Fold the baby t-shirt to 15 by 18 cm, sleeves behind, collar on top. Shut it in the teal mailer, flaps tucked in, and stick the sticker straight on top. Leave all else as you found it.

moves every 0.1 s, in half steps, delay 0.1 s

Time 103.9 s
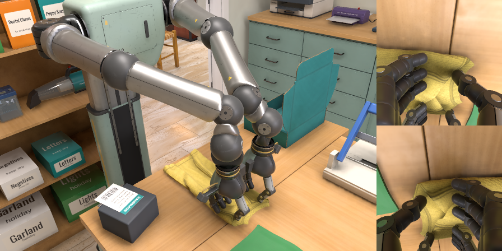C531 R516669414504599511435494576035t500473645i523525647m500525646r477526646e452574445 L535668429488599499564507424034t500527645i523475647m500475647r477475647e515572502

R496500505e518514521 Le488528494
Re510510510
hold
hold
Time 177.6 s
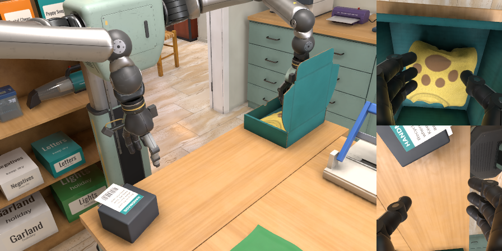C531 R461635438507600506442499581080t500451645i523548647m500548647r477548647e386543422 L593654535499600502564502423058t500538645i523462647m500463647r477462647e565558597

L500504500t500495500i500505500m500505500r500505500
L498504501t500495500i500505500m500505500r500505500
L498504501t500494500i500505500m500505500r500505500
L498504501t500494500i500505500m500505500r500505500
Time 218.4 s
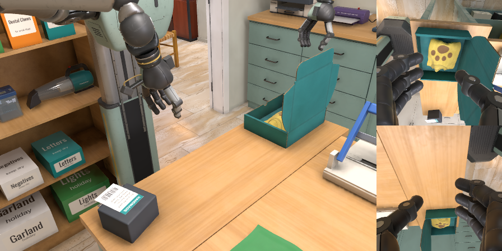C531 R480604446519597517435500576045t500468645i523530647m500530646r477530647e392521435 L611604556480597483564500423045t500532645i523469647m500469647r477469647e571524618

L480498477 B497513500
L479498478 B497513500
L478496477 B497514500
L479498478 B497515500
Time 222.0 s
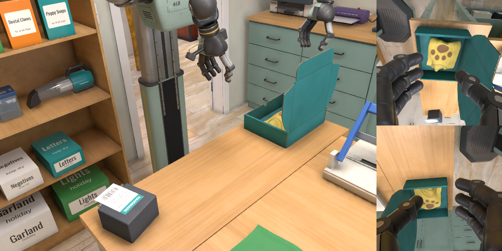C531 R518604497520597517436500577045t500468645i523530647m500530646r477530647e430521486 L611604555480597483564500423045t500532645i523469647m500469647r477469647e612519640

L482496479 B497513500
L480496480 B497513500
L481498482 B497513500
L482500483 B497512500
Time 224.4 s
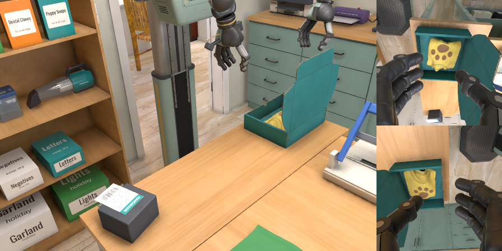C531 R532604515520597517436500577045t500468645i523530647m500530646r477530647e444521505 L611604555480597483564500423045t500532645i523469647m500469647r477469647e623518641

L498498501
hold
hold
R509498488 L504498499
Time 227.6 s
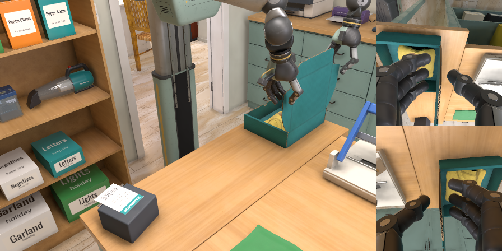C531 R567623484520597517435500576025t500478645i523521647m500521646r477521646e489531510 L628622535480597483565500424025t500521645i523480646m500478647r477478647e615530617

Rt500503499i500498500m500498500r500497500 Lt500500501i500501500
Rt500501500i500499500m500499500r500499500 Lt500497499i500502499m500502499r500502499
Rt500501500 Lt500501500i500501500m500503500r500503500
Rt500499500i500499500m500499500r500499500 Lt500501500i500500501m500502500r500502500
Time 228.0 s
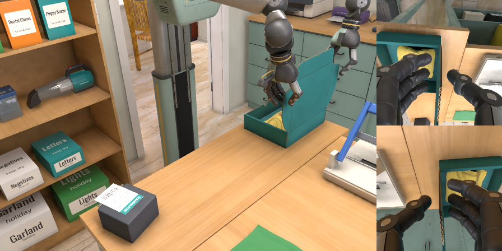C531 R567624484520597517435500576022t500480644i523520646m500520646r477519646e489532510 L628622535480597483565500424022t500519645i523481646m500479646r477479646e615531617

Rr500499500
R496498505 L498500504
L499500506
Li500500499
hold
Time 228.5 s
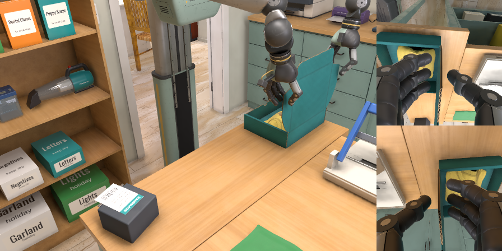C531 R567624484520596517435500576022t500479644i523519646m500519646r477519646e488532509 L628623535480597483565500424022t500521645i523481647m500481646r477481646e615531617

hold
Rt500502500i500497500m500497500r500497500 Lt500497500i500504500m500503500r500503500
R498498501498502501500t500504500i500495500m500496500r500495500 L497496502502498499500t500495500m500504500r500504500
Rm500496500 Li500504500m500504500r500504500
R497498502500500500500t500504500i500495500m500495500r500495500 L497498502500500500500t500495500i500505500m500505500r500504500
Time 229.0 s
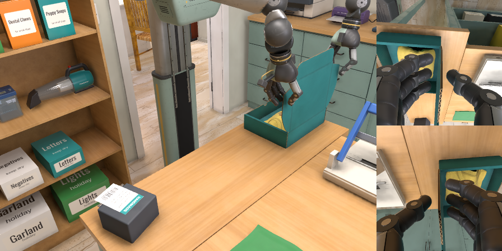C531 R567624484520597517436500576019t500481644i523517646m500517646r477516646e489532510 L628622535480597483565500424018t500519645i523484646m500483646r477483646e615531617

Rt500504500i500495500m500495500r500495500 Lt500495500i500505500m500505500r500504500
Rt500504500i500495500m500495500r500495500 Lt500495500i500505500m500505500r500504500
Rt500504500i500495500m500495500r500495500 Lt500495500i500505500m500505500r500505500
Rt500504500i500495500m500495500r500495500 Lt500495500i500505500m500505500r500505500
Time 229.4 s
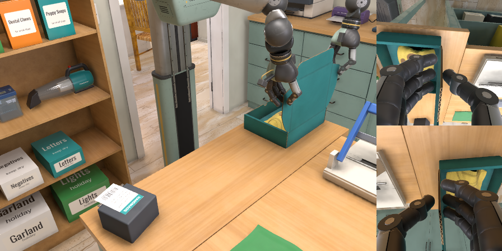C531 R567624484520597517436500576009t500485644i523511647m500511646r477511647e489532510 L628622535480597483565500424007t500513645i523489647m500488646r477487646e615531617

Rt500504500i500495500m500495500r500495500 Lt500495500i500505500m500505500r500505500
Rt500504501i500496500m500495500r500496500 Lt500495500i500504500m500505500r500505500
Rt500500501i500499500m500499500r500499500 Lt500499500i500501500m500501500r500501500
Rt500503499i500499499m500499499r500498499 Lt500496498i500501499m500502499r500501499
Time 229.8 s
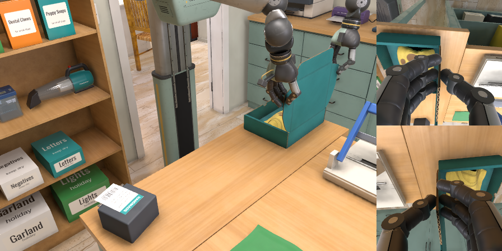C531 R567623484520597517435500576000t500488645i523505647m500507647r477507647e489532510 L628622535480597483565500424000t500509646i523495647m500492647r477492647e615530617

Rt500506497i500498499m500497498r500496498 Lt500493496i500502498m500504497r500502498
Rt500508496i500497499m500496498 Lt500491495i500503498m500505497r500504498
Ri500498499r500495498 Lt500492496i500502499
R498498504t500507497i500497499m500494498r500494498 Lm500507498
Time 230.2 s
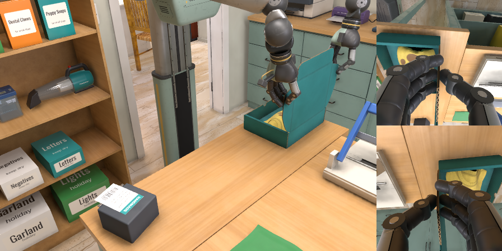C531 R567624484520597517435500576000t500490644i523503646m500507647r477506647e489532510 L628623535480597484565500424000t500508644i523497645m500491647r477492646e615531617

Li500501500
hold
Rt500507497
hold
R496498505500504500500 L495498504500494500500
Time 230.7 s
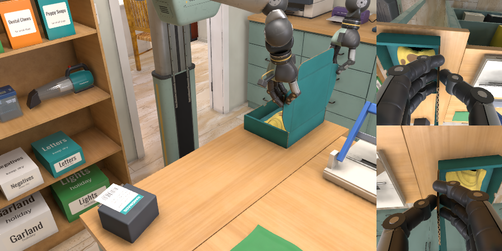C531 R567624484520597517435500576000t500490644i523501645m500506647r477506647e489532510 L628622535480597484565500424000t500508644i523498645m500492647r477492646e615531617

R495498506500510500500 L494498505500490500500
R493498508500516500500 L492498506500484500500
R493498510500520500500 L492498509499480498500
R492500513500524500500 L488498511499476498500
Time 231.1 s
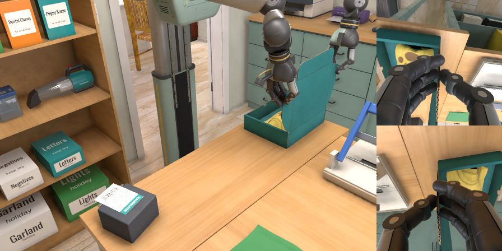C531 R567624485521597515442500582000t500490644i523501645m500506647r477506647e486532509 L627623536482597482572500430000t500508644i523498645m500492647r477492646e616531619

R492500513500528500500 L487498510500474500500
R491500514500530500500 L487498510500470500500
R491500514500530500500 L486498508500468500500
R494500515500532500500 L485498506498468501500
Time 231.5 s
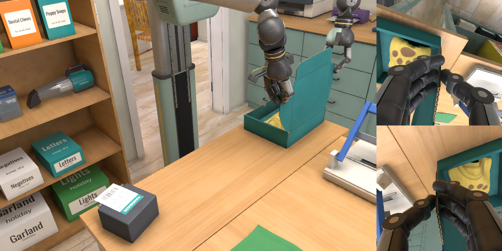C531 R565623487524597510461500592000t500489645i523501645m500506647r477507647e481533506 L626623538487597478585500447000t500509645i523498645m500492647r477491647e620532624

R495500516500532500500m500496498r500493497 L485498506498468501500
R496500518502532499500 L483498508500468500500e503500508
R498500517502532499500 L484498505500468500500m500504498r500507498
R498500517500534500500 L482496503500468500500
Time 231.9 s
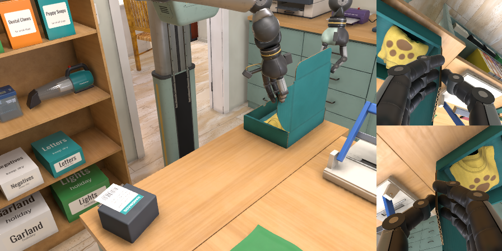C531 R564624490526597504484500599000t500489645i523501645m500505646r477507647e476535505 L623623539492597475595500469000t500509645i523498645m500493647r477491647e622533629

R499500516500532500500 L482498503500468500500
R499500516500528500500 L484498502500472500500
R501500514500524500500 L486498501500476500500
R501500512500520500500 L488498501500478500500
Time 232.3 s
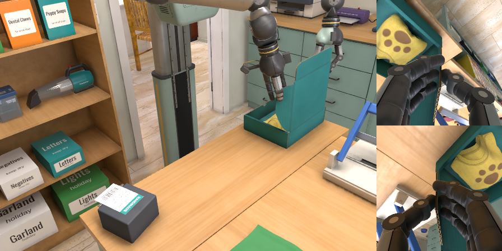C531 R564623492526597498507501600000t500489645i523501645m500506646r477506647e474536504 L620622539498597474600500490000t500509645i523498645m500493647r477491647e623533630

R500500510500516500500e510496503 L490498500500484500500
R499500506500510500500 L493498500500490500500
hold
R500500503
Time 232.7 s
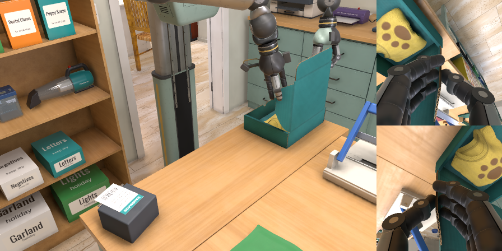C531 R564624493525597495517501599000t500489645i523501645m500506646r477506647e474535504 L619622539501597474600500501000t500509645i523498645m500493647r477492647e623534630

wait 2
R499500506503506500500 L496498501500494500500
R500502510503514500500 L494500499500486500500
R502502513502522499500 L489500498500480500500
R502502513500526500500 L486498498500476500500
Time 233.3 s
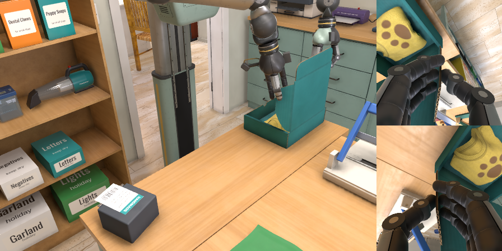C531 R565624494525597495521499598000t500489645i523501645m500506646r477506647e475536504 L619623539502597474600500506000t500509645i523498645m500493647r477492647e623534630

R502500513500530500500 L484498499500472500500
R504500515500532500500 L486498498500468500500
R504502515500532500500 L485500496500466500500
R505502514500532500500 L485498496500468500500
